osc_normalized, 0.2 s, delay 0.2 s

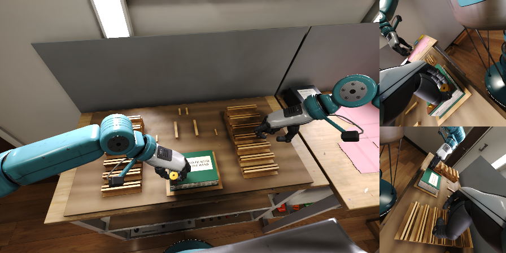R 369 -314 945, 0 0 -100, 41 91 0, 15, tips 17 26 106, 17 68 108, 6 44 75. L 339 -9 888, 0 1 -100, 17 99 1, 18, tips 16 -31 124, 24 -63 125, 6 -64 125. Base. Head -12 52. Camera 132 -15 1383, 60 -13 -79, -20 -98 0

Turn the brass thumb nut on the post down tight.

[0.000, 0.000, 0.000, 0.000, 0.000, 0.000, 0.67, 0.000, 0.000, 0.000, 0.000, 0.000, 0.000, 0.000, 0.000, 0.000, 0.006, 0.003, 0.002, -0.002, 0.000, -0.610, 0.95, 0.000, -0.010, -0.003, -0.001, 0.008, -0.006, 0.000, 0.000, 0.000, 0.000, 0.000, 0.000, 0.000, 0.000]
